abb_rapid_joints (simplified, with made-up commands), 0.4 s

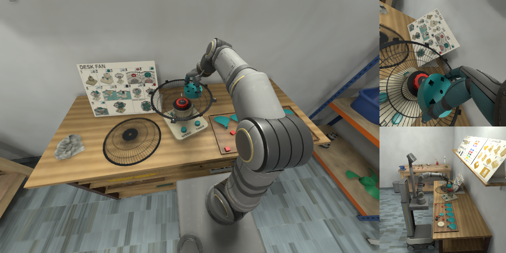R joints -20 2 -21 93 23 55 -39, 497 61 246, 0 0 -100, 86 50 -1, 80, tips 14 -10 103, 18 82 105, 3 82 105. Torso joints 492. Base. Head -9 53. Camera 13 148 607, 60 -9 -79, -15 -99 0
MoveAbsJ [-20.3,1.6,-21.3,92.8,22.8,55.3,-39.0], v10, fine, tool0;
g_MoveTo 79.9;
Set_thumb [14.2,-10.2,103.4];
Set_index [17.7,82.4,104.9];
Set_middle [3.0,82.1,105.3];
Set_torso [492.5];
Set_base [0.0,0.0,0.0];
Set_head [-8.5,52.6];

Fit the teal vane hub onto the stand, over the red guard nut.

MoveAbsJ [-23.3,8.4,-18.2,86.2,21.4,53.0,-32.2], v150, fine, tool0;
g_MoveTo 65.1;
Set_thumb [13.3,10.8,107.4];
Set_index [17.3,69.1,106.2];
Set_middle [4.0,73.4,105.2];
